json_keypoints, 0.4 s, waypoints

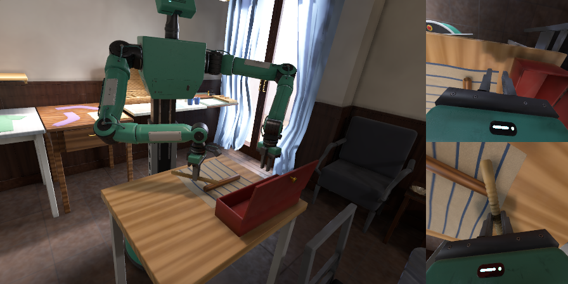R 519 3 75, 0 0 -100, 77 -64 0, 19. L 555 351 92, 1 0 -100, 97 24 1, 24. Base. Camera 1326 -336 605, -83 42 -38, 41 91 9
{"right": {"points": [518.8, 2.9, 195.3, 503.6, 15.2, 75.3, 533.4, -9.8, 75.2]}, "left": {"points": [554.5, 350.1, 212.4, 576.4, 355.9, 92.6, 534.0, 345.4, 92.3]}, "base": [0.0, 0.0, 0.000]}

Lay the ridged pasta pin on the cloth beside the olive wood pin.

{"right": {"points": [497.9, 67.3, 198.7, 488.4, 69.9, 78.7, 507.7, 64.7, 78.8]}, "left": {"points": [554.5, 350.1, 212.4, 576.4, 356.0, 92.6, 534.1, 345.4, 92.3]}}
